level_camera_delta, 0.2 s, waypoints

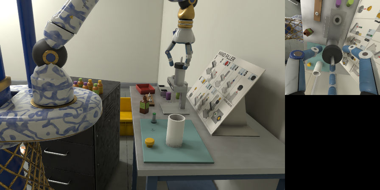R 174 204 944, 1 100 1, 97 0 -25, 61, tips 0 -39 146, 33 19 146, -33 19 146. Base. Camera 1234, 2 35 94, 100 -5 0

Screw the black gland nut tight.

R500500500500442500501t500500500i500500500m500500500 B500500500
